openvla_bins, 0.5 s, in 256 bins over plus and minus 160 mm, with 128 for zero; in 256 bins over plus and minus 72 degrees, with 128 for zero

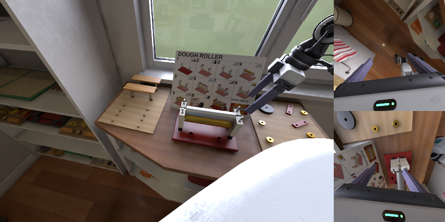R 327 -37 494, -25 59 77, -49 61 -62, 100. L -439 211 212, 0 71 71, 80 -43 43, 128. Head -30 45. Camera 1363, 0 -71 -71

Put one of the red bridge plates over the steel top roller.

222 143 151 126 150 145 200 128 128 128 128 128 128 255 128 128
